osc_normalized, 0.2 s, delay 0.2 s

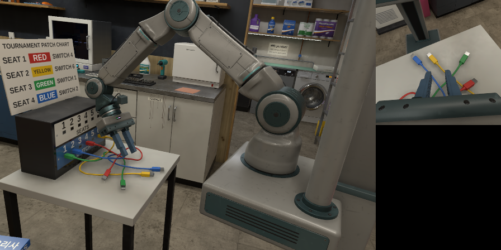R 472 128 71, -62 6 -78, 10 99 0, 27. Base. Camera -46 743 453, 43 -84 -33, -87 -48 10

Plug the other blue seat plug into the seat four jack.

[-0.067, -0.055, -0.028, -0.011, 0.024, 0.369, 0.51, 0.000, 0.000, 0.000]
